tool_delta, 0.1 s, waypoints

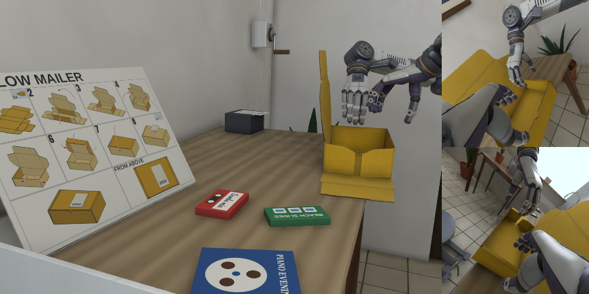R 414 194 1147, -3 100 -9, -31 -9 -95, 69, tips 15 4 125, 21 89 125, 4 89 125, -12 89 122, -27 90 109. L 441 151 988, -12 98 16, 56 19 -81, 71, tips 15 -4 124, 21 -90 126, 4 -89 125, -13 -90 121, -28 -92 108. Base. Camera 1079, 0 24 97, 100 0 0

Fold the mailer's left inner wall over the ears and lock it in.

R506551501497500500499t500499500i500500500m500499500r500501500l499502499 L424540489515511531501t500500500i500500500m500500501r500500500l500500500 B500500500
